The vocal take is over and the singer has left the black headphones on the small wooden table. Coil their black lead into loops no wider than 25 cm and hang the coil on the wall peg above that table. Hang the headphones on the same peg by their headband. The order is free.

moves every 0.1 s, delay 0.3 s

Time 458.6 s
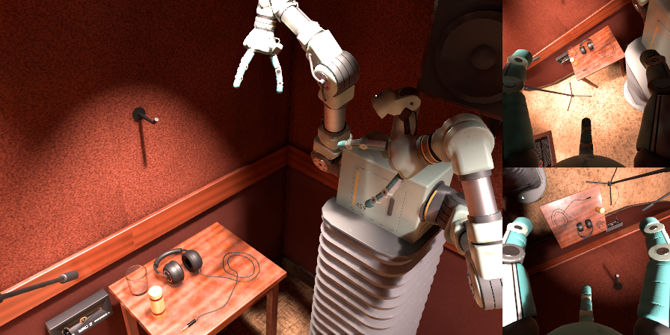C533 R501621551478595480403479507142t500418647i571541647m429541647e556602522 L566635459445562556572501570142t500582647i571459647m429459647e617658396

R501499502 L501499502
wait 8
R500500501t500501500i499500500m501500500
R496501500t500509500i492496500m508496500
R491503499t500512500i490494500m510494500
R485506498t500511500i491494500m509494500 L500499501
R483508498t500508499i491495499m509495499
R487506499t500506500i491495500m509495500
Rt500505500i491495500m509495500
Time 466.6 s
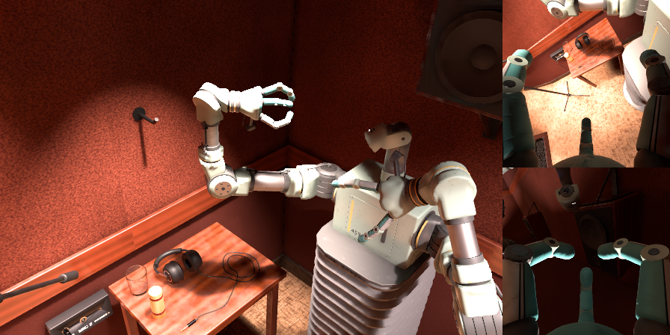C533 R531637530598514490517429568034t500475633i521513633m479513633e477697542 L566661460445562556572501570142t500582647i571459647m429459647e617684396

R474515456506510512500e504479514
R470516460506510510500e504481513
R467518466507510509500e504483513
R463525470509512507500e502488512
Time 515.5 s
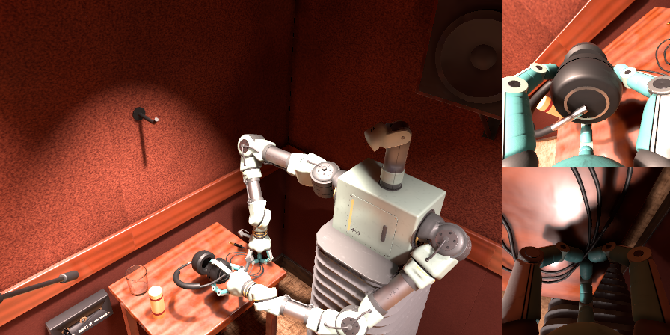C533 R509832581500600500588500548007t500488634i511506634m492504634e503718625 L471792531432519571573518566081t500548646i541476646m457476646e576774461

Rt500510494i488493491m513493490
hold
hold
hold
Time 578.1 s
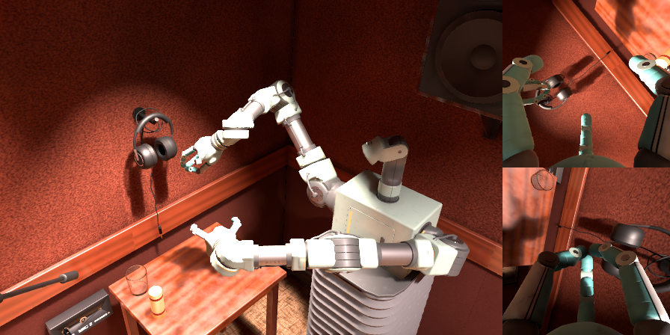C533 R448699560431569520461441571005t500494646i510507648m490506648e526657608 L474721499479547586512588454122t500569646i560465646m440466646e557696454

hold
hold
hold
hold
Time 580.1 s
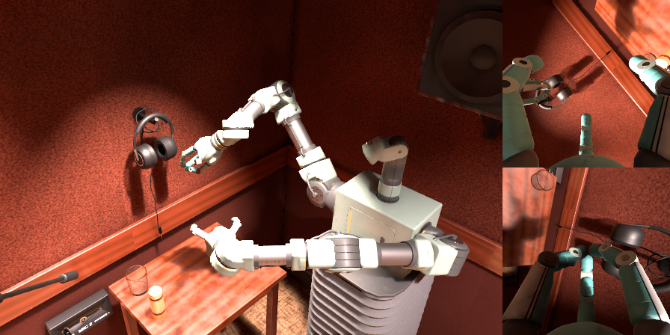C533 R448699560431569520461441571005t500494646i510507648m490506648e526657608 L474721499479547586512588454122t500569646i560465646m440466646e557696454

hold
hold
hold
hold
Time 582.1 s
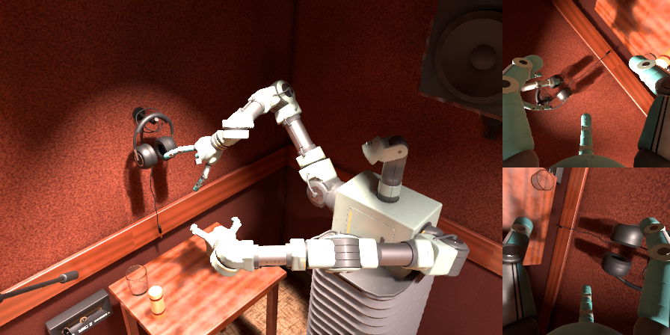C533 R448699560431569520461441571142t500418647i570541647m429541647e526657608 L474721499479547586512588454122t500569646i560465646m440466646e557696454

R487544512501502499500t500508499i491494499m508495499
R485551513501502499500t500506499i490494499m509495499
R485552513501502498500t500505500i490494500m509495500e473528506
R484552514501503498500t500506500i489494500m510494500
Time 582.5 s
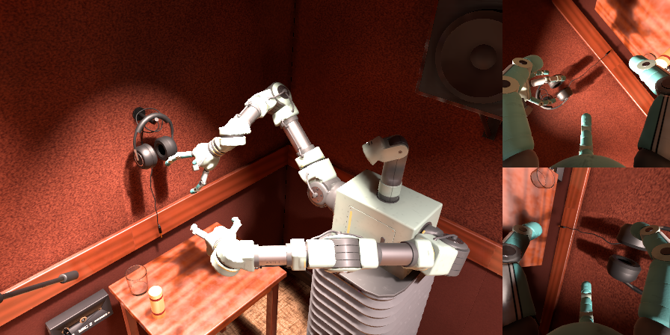C533 R444710562432570522462441571121t500431647i559534647m440534647e522661609 L474721499479547586512588454122t500569646i560465646m440466646e557696454

R484551516t500507500i489494500m510494500
R482550518501503499500t500508500i489494500m510494500
R481549520t500508500i489494500m510494500
R479547523501502500500t500508500i490494500m510494500
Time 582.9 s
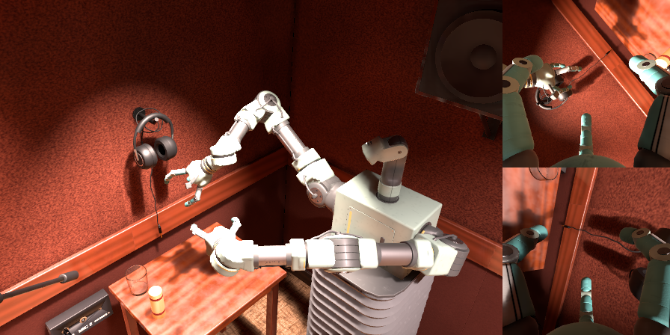C533 R438730568434571525463441572097t500439647i546526646m452528647e513671612 L474721499479547586512588454122t500569646i560465646m440466646e557696454

R478545526501502501500t500509500i490494500m510494500
R477543529502502501500t500509500i490494500m511494500
R476541530502502501500t500512500i495497500m511494500
R476539530502502501500t500512500i496498500m505497500e487535507
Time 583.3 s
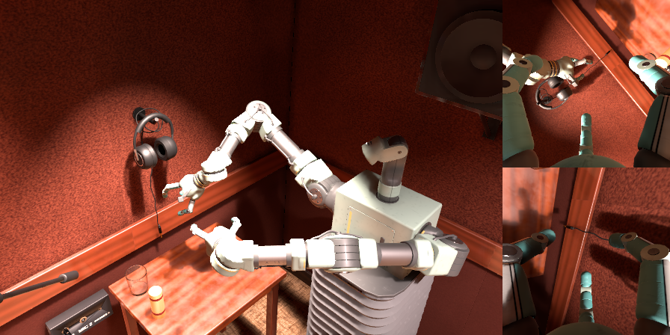C533 R429749576436571527465440572072t500449647i534519646m464521647e506682614 L474721499479547586512588454122t500569646i560465646m440466646e557696453

R477536529501502501500t500512500i497498500m504498500e488536507
R482529524501502501500t500502500i499499500m502499499
R488520518501501501500t500503499i493496498m508495498
R495509510t500503500i499500500m501499500
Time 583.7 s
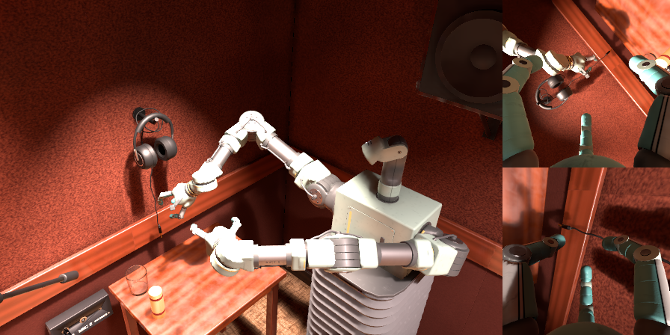C533 R420764587436570531467439572051t500464647i527516646m472516647e502694617 L474721499479547586512588454122t500569646i560465646m440466646e557696453

R499502504t500505500
Rt500504500i502501501
Ri497498499m503499499
Rt500506498i490494497m510495497
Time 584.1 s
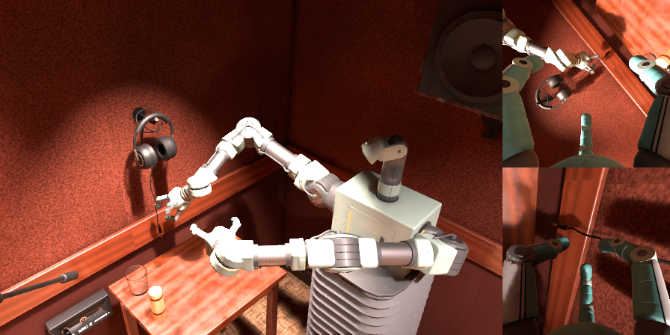C533 R416770592436570532468438572043t500468646i525514646m476514646e501699618 L474721499479547586512588454122t500569646i560465646m440466646e558696453

R502499500t500501500i501500500m499501500
R502503500e498509499 L504503501e497510503
R502510500e498516499 L504511501e497518503
R502519500e498525499 L504520500e497526503
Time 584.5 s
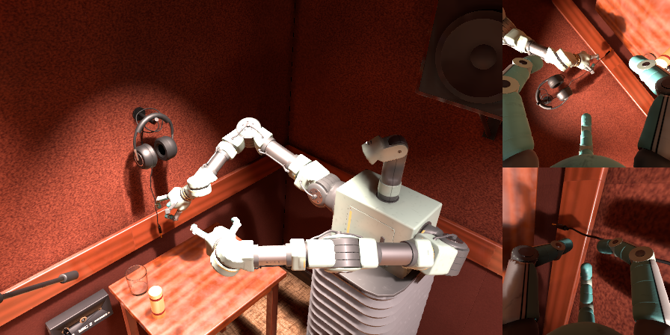C533 R416770592436570532468438572033t500473645i520511645m480512645e501699618 L474721499479547586512588454122t500569646i560465646m440466646e557696453

R502525500e498530499 L503527500e498530502
R502527500e497531500 L503528500e498530501
R502524501e498528499 L504525501e498527501
R502521501e498527499 L504521501e498527502
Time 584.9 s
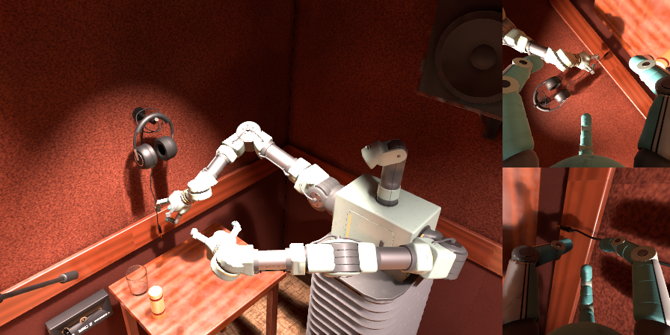C533 R416777592436570532468438572043t500471646i525514646m475515646e501705618 L474728499479547586512588454122t500569646i560465646m440466646e557702453

R502521500e498527499 L504521500e498528503
R502521500e498527499 L504521500e497529503
R502519500e499526499 L504520500e497528504
R502512501e500521500 L503514501e497525505
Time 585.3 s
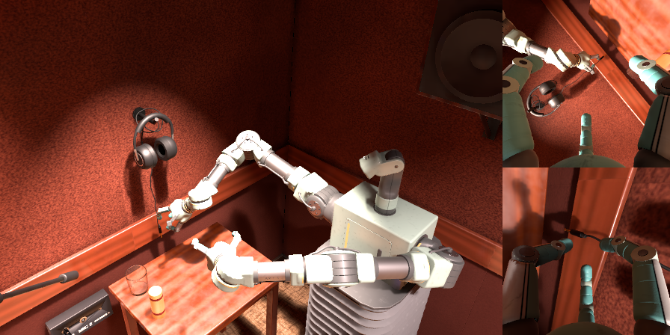C533 R416786592436570532468438572043t500471646i525514646m475515646e500715618 L474737499479547586511588454122t500569646i560465646m440466646e557711453

Re500512500 Le497516505
hold
hold
hold
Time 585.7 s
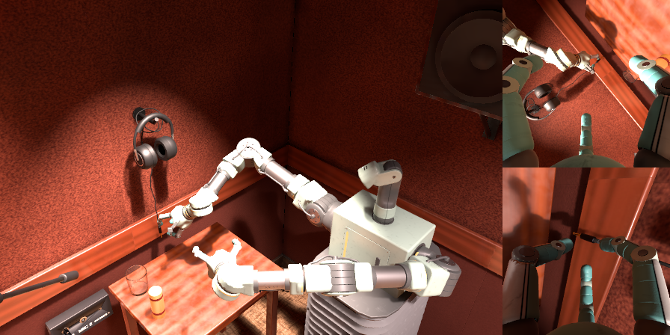C533 R416792592436570532468438572043t500471646i525514646m475515646e501721618 L474743499479547586512588454122t500569646i560465646m440466646e557718453

R501500500
hold
R499501501
R494506503
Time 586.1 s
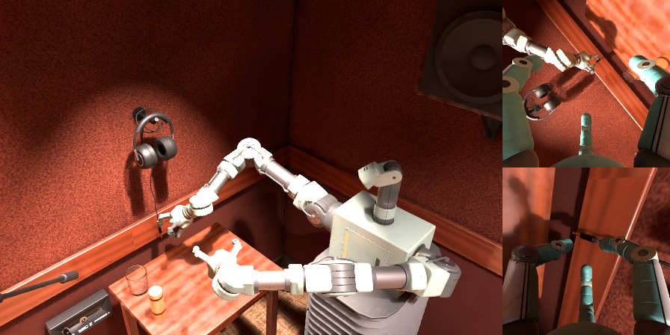C533 R416792592436570532468438572043t500471646i525514646m475515646e501721618 L474743499479547586511588454122t500569646i560465646m440466646e557718453

R489512506
R485515507
R486515507
R489513506
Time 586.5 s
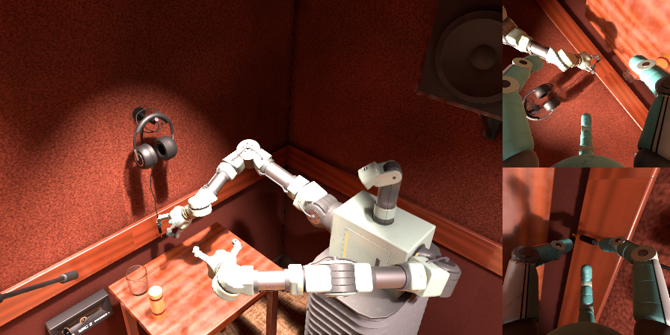C533 R414794593436570532468438572043t500471646i525514646m475515646e500724618 L474743499479547586511588454122t500569646i560465646m440466646e557718453

R492510506
R493507505
R494506504
L504499500
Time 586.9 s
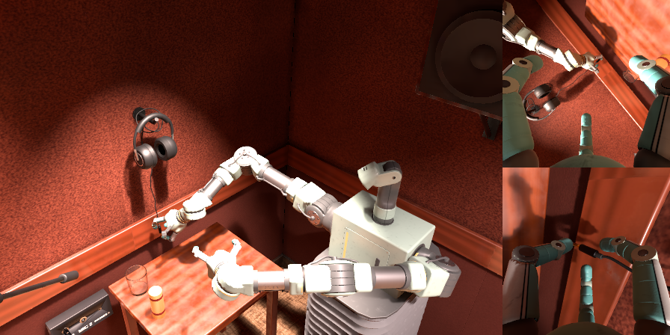C533 R409800595436570532468438572043t500471646i525514646m475515646e498732618 L474743499479547586512588454122t500569646i560465646m440466646e557718453

R501500502
hold
hold
hold
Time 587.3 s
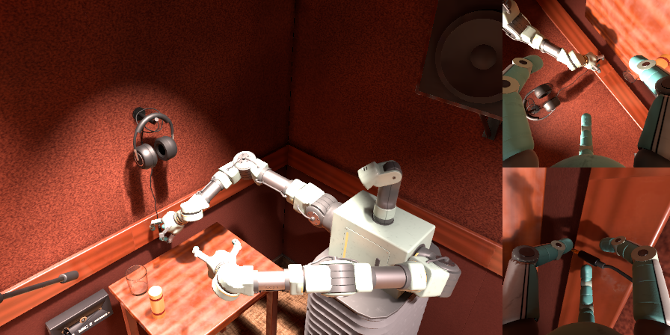C533 R406802596436570532468438572043t500471646i525514646m475515646e497736618 L474743499479547586512588454122t500569646i560465646m440466646e557718453

hold
Rt500502500i499500500m502499500
Rt500504500i497498500m504498500
hold
Rt500504500i497498500m504498500
Rt500504500i497498500m504498500
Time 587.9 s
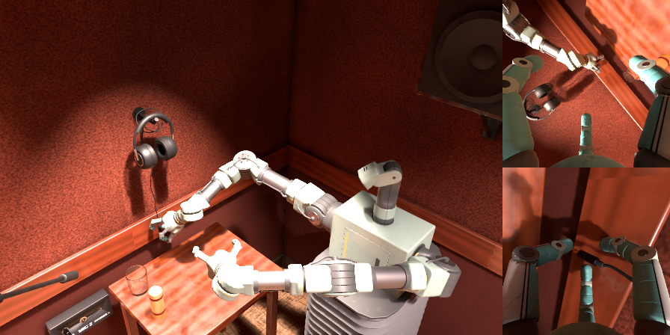C533 R406802596436570532468438572040t500473646i525514646m476514646e497735618 L474743499479547586512588454122t500569646i560465646m440466646e557718453

Rt500504500i497499500m504498500
Rt500504500i496498500m504498500
Rt500504500m504498500
Rt500504500i497498500m504497500
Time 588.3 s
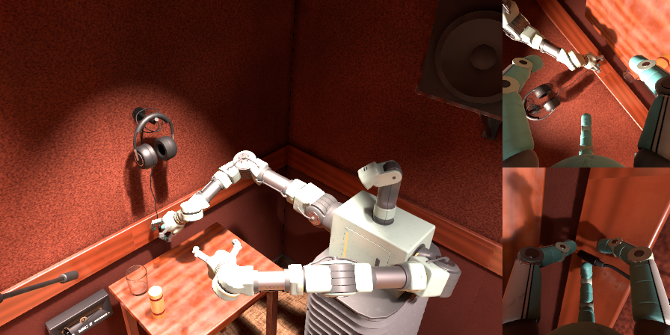C533 R407802596436570532468438572030t500478646i521512646m481512646e497735618 L474743499479547586512588454122t500569646i560465646m440466646e557718453

Rt500504500i497498500m504497500
Rt500504500i497498500m504497500
Rt500504500i496498500m504498500
Rt500504500m504498500
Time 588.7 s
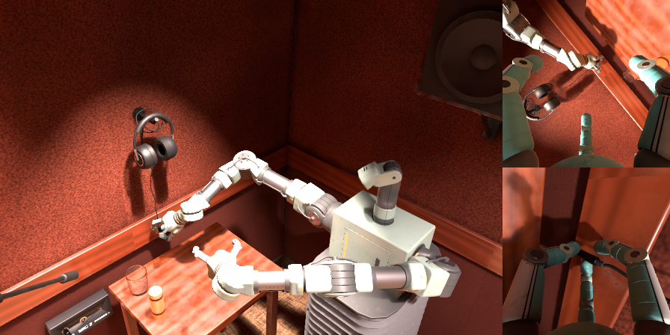C533 R407802596436570532468438572020t500483646i517510646m485509646e497735618 L474743499479547586512588454122t500569646i560465646m440466646e557718453

Rt500504500i496498500m504497500
Rt500499500i496498500m500499500
Rt500501499i498499499m503498498
Rt500507497i493496496m509495495
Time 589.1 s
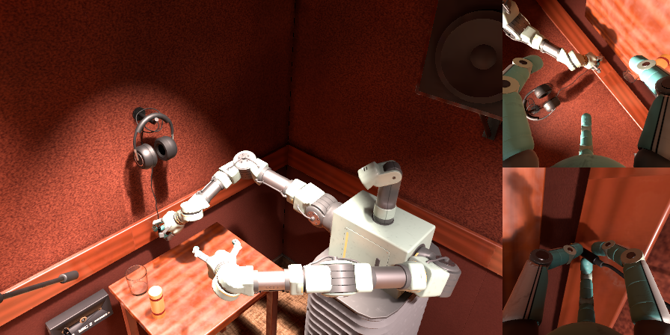C533 R407802596436570532468438572013t500487647i514508646m488507647e497735618 L474743499479547586512588454122t500569646i560465646m440466646e557718453

Rt500512494i488493493m515492491
Rt500513494i486492492m517490490
Ri487493492
Rt500510495i489495494m514490491
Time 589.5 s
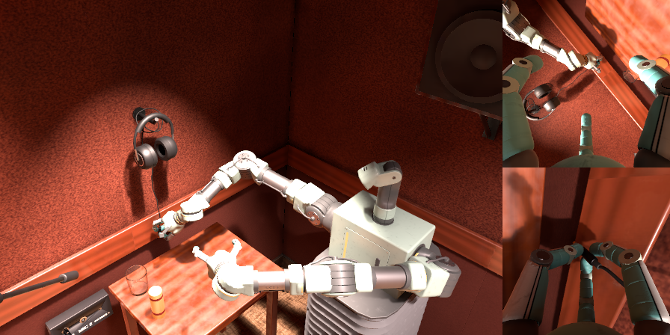C533 R407802596436570532468438572009t500488646i512506645m490507646e497735618 L474743499479547586512588454122t500569646i560465646m440466646e557718453

Rt500507496i492497496m510492493
hold
hold
Rt500508496i492498496m510492494
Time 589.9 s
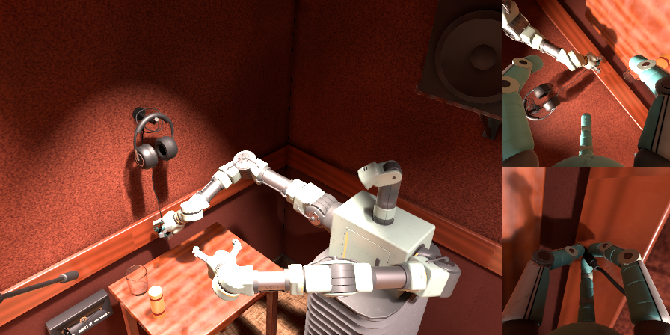C533 R407802596436570532468438572008t500488646i511505645m490506646e497735618 L474743499479547586512588454122t500569646i560465646m440466646e557718453

hold
hold
hold
R511493497
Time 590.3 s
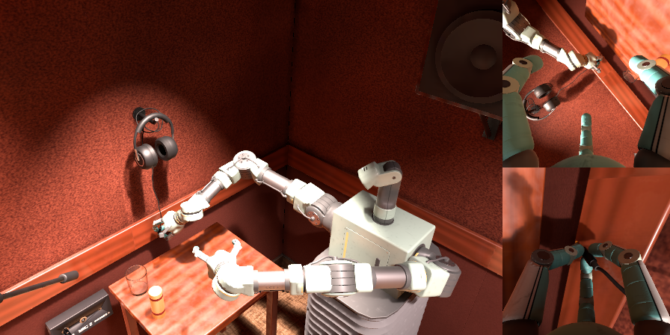C533 R407802596436570532468438572009t500488646i511506645m490506646e497735618 L474743499479547586512588454122t500569646i560465646m440466646e557718453

R519488493
R527483487498500499500
R531481482497501498500
R536479476495502498500
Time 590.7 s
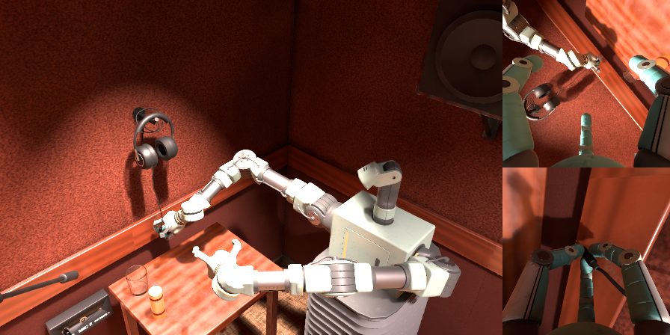C533 R409800595436570532468438572009t500488646i511506645m490506646e498731618 L474743499479547586512588454122t500569646i560465646m440466646e557718453

R540477471495502498500
R541474468494502498500t500509496i492497496m511491493
R541472467493502498500t500510495i490496495m513490491
R540469467492503498500t500511494i489495494m514489490
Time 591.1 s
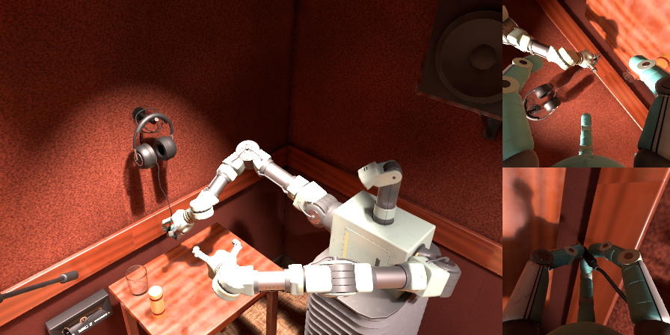C533 R421794587438572529468442575009t500488646i511506645m490506646e501721618 L474743499479547586512588454122t500569646i560465646m440466646e557718453

R538467469492504499500t500512494i488495494m515488490e506485498
R535463470492505500500
R533460472491505500500
R531458472491506501500
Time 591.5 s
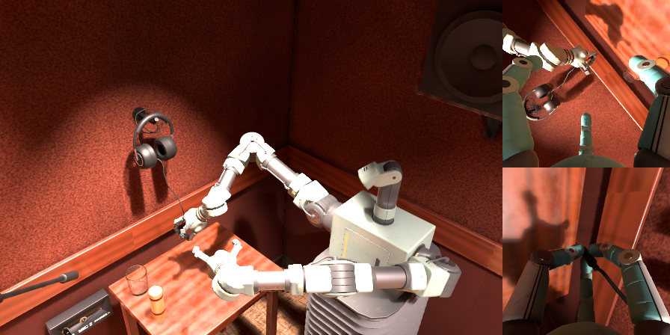C533 R434785576440576525469449580008t500488646i511506645m490506646e503714617 L474743499479547586512588454122t500569646i560465646m440466646e557718453

R530459474491506501500
R526466478492505501500
R520473483494504500500
R511484491
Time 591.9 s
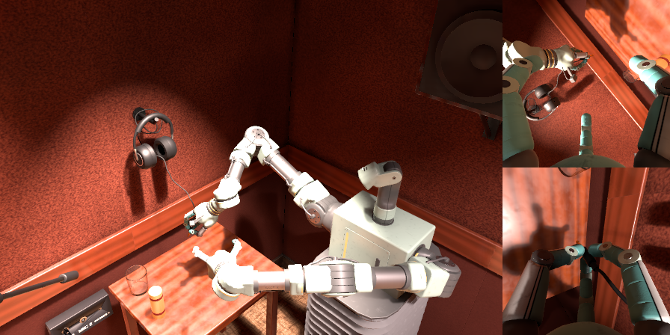C533 R447769563440578520477459588008t500488646i511506645m490506646e507705615 L474743499479547586512588454122t500569646i560465646m440466646e557718453

R505493496
hold
hold
hold
